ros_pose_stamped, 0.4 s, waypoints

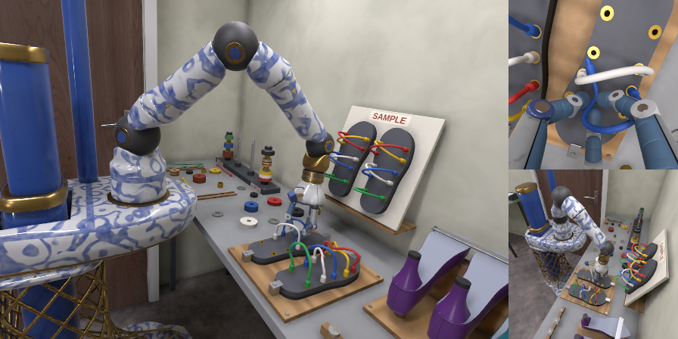R 445 -244 63, -14 -7 -99, 18 98 -10, 11, tips 0 -13 147, 12 6 146, -12 7 147. Base. Camera -50 -770 451, 50 82 -29, 86 -50 9
pose: {position: {x: 0.4449, y: -0.2445, z: 0.0626}, orientation: {x: -0.093, y: -0.993, z: 0.043, w: 0.064}}
gripper: {position: 0.0110}
thumb: {thumb_x: 0.0000, thumb_y: -0.0131, thumb_z: 0.1468}
index: {index_x: 0.0115, index_y: 0.0065, index_z: 0.1464}
middle: {middle_x: -0.0120, middle_y: 0.0073, middle_z: 0.1469}
base: {forward: 0.0000, left: 0.0000, turn_left: 0.000}

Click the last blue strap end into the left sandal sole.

pose: {position: {x: 0.4436, y: -0.2454, z: 0.0597}, orientation: {x: -0.094, y: -0.992, z: 0.048, w: 0.066}}
gripper: {position: 0.0098}
thumb: {thumb_x: 0.0000, thumb_y: -0.0132, thumb_z: 0.1468}
index: {index_x: 0.0113, index_y: 0.0068, index_z: 0.1470}
middle: {middle_x: -0.0116, middle_y: 0.0067, middle_z: 0.1469}
base: {forward: 0.0000, left: 0.0001, turn_left: 0.000}
